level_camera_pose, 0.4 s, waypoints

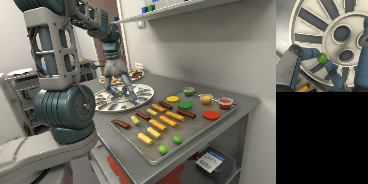R -119 259 669, 0 100 0, 79 0 62, 21, tips 0 -20 157, 114 0 146, 0 21 157, -114 0 146. Base. Camera 320, -5 37 93, 99 14 0
R470565417500600500579500562021t500500500i500500500m500500500r500500500 B500500500

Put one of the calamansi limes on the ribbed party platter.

R444565442500600500577500564007t500501500m500497498
